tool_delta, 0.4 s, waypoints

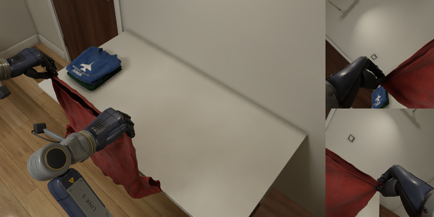R -109 640 464, 33 85 40, 54 -52 66, 0, tips 14 42 124, 22 52 126, 5 51 126, -12 47 122, -27 48 109. L -344 639 675, 37 85 37, -60 52 -61, 0, tips 15 -40 124, 22 -51 126, 7 -50 127, -13 -47 122, -27 -49 109. Base. Camera 1897, 0 77 64, 100 0 0

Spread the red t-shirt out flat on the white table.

R499470530506498503500t506535481i497477490m500489494r500500500l500500500 L500529530493499498500t505465481i497521490m498513493r500499500l500499500 B500500500
